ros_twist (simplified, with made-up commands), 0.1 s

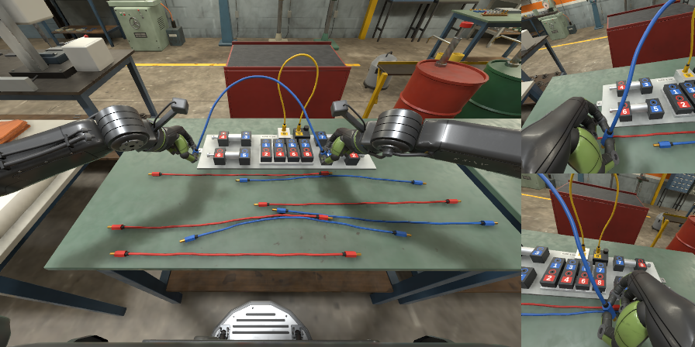R 500 -178 141, 8 41 -91, 95 -31 -6, 3, tips 17 34 107, 19 58 108, 6 45 62, -10 43 55, -22 42 50. L 504 183 145, 8 -41 -91, -95 -31 6, 3, tips 18 -34 107, 19 -58 108, 7 -45 62, -10 -43 55, -22 -43 50. Base. Head 0 49. Camera 101 0 528, 66 0 -75, 0 -100 0

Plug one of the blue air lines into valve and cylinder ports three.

right_twist: {linear: {x: 0.011, y: 0.090, z: 0.025}, angular: {x: 0.30, y: -0.30, z: -0.43}}
right_gripper: {position: 0.000}
right_thumb: {thumb_x: 0.000, thumb_y: 0.000, thumb_z: 0.000}
right_index: {index_x: 0.000, index_y: 0.000, index_z: 0.000}
right_middle: {middle_x: 0.000, middle_y: 0.000, middle_z: 0.000}
right_ring: {ring_x: 0.000, ring_y: 0.000, ring_z: 0.000}
right_little: {little_x: 0.000, little_y: 0.000, little_z: 0.000}
left_twist: {linear: {x: 0.009, y: -0.114, z: 0.021}, angular: {x: -0.30, y: -0.29, z: 0.45}}
left_gripper: {position: 0.000}
left_thumb: {thumb_x: 0.000, thumb_y: 0.000, thumb_z: 0.000}
left_index: {index_x: 0.000, index_y: 0.000, index_z: 0.000}
left_middle: {middle_x: 0.000, middle_y: 0.000, middle_z: 0.000}
left_ring: {ring_x: 0.000, ring_y: 0.000, ring_z: 0.000}
left_little: {little_x: 0.000, little_y: 0.000, little_z: 0.000}
cmd_vel: {linear: {x: 0.000, y: 0.000}, angular: {z: 0.00}}
head: {pan: 0.00, tilt: 0.00}
